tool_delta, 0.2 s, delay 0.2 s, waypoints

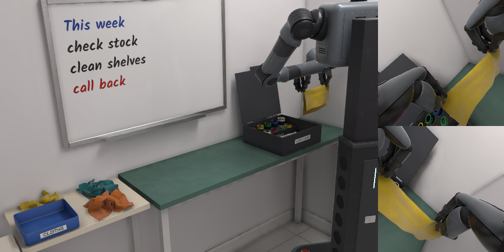R 760 470 2145, 3 100 4, -63 -1 78, 0, tips 16 37 123, 24 52 125, 6 50 126, -13 48 121. L 608 471 2042, 2 100 3, 38 2 -92, 0, tips 16 -41 121, 24 -47 124, 6 -45 123, -13 -48 121. Base. Camera 740, -1 30 95, 100 5 0

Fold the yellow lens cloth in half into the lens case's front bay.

R531494496501496500500t505535482i498478489m500487493r500501500 L471513496500500502500t506471485i498521489m500508495r500499500 B500500500
